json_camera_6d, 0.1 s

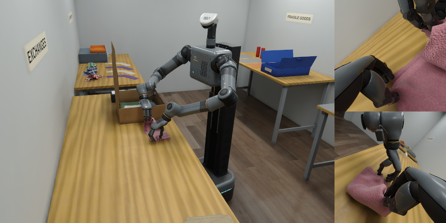R -127 49 1751, 4 97 25, 25 23 -94, 0, tips 16 33 123, 24 49 124, 6 48 125, -13 48 121. L -70 164 1656, -1 91 41, 95 -12 30, 32, tips 17 -22 124, 26 -71 125, 6 -70 124, -15 -70 121. Base. Camera 860, 1 -91 -41
{"right": {"position": [-0.127, 0.049, 1.751], "rotation": [0.967, -0.095, 0.235, 0.251, 0.230, -0.940], "gripper": 0.000, "thumb": [0.016, 0.033, 0.123], "index": [0.024, 0.049, 0.124], "middle": [0.006, 0.048, 0.125], "ring": [-0.013, 0.048, 0.121]}, "left": {"position": [-0.070, 0.164, 1.656], "rotation": [-0.323, -0.387, 0.864, 0.946, -0.122, 0.299], "gripper": 0.032, "thumb": [0.017, -0.022, 0.124], "index": [0.026, -0.071, 0.125], "middle": [0.006, -0.070, 0.124], "ring": [-0.015, -0.070, 0.121]}, "base": [0.000, 0.000, 0.000]}

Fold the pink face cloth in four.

{"right": {"position": [-0.127, 0.049, 1.751], "rotation": [0.967, -0.095, 0.235, 0.251, 0.229, -0.941], "gripper": 0.000, "thumb": [0.021, 0.066, 0.108], "index": [0.022, 0.028, 0.113], "middle": [0.006, 0.038, 0.119], "ring": [-0.013, 0.047, 0.121]}, "left": {"position": [-0.075, 0.156, 1.652], "rotation": [-0.306, -0.389, 0.869, 0.952, -0.116, 0.284], "gripper": 0.030, "thumb": [0.017, -0.023, 0.124], "index": [0.026, -0.070, 0.124], "middle": [0.006, -0.071, 0.125], "ring": [-0.014, -0.070, 0.121]}, "base": [0.000, 0.000, 0.000]}
